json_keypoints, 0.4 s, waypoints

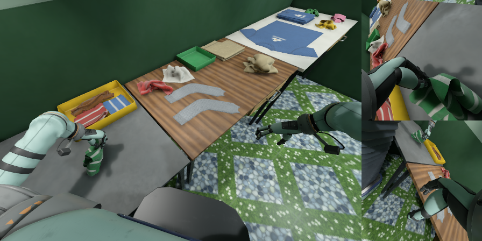R 426 -240 922, 0 -1 -100, 15 99 -1, 61, tips 13 3 105, 18 77 106, 4 77 105. L 267 432 859, -21 15 -96, -78 57 26, 0, tips 10 -32 105, 19 -40 105, 3 -43 106. Base. Head 14 49. Camera 119 20 1383, 56 16 -81, 25 -97 -3
{"right": {"points": [426.2, -238.7, 1042.0, 420.2, -279.7, 922.3, 432.1, -199.5, 921.7], "thumb": [12.9, 3.0, 105.1], "index": [17.8, 76.6, 105.7], "middle": [3.5, 76.7, 105.5]}, "left": {"points": [292.8, 413.6, 974.5, 259.4, 437.6, 861.3, 275.0, 426.2, 856.0], "thumb": [9.7, -32.0, 105.0], "index": [18.7, -40.5, 104.9], "middle": [3.2, -42.9, 105.8]}, "base": [0.0, 0.0, 0.000], "head": [0.250, 0.848]}

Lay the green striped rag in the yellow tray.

{"right": {"points": [426.2, -238.8, 1041.8, 420.2, -279.8, 922.1, 432.1, -199.3, 921.6], "thumb": [13.0, 3.1, 104.9], "index": [17.8, 76.0, 105.7], "middle": [3.5, 76.5, 105.4]}, "left": {"points": [336.4, 381.2, 945.1, 306.3, 403.0, 830.6, 322.0, 391.5, 826.0], "thumb": [14.8, -54.6, 95.6], "index": [15.9, -27.6, 99.0], "middle": [4.1, -34.8, 101.6]}, "head": [0.248, 0.848]}
